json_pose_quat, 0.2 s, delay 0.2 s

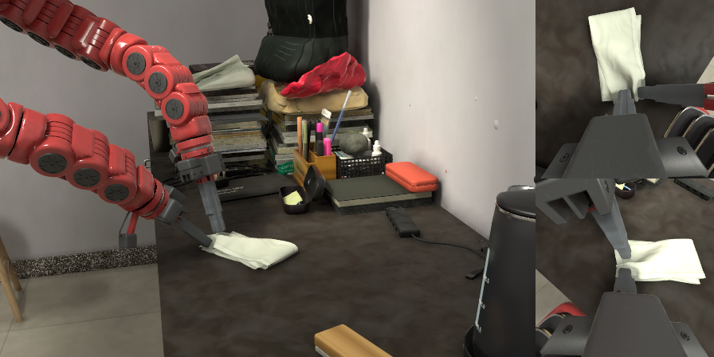R 489 -106 19, 59 38 -71, 54 -84 0, 0. L 520 -83 35, 17 -25 -95, -83 -56 0, 0. Camera 415 -1273 474, 16 95 -28, 98 -18 -5
{"right": {"position": [0.489, -0.106, 0.019], "rotation": [0.108, -0.887, -0.260, -0.367], "gripper": 0.000}, "left": {"position": [0.520, -0.083, 0.035], "rotation": [0.073, 0.872, -0.464, 0.138], "gripper": 0.000}}

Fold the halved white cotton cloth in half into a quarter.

{"right": {"position": [0.489, -0.106, 0.016]}, "left": {"position": [0.520, -0.082, 0.035]}}
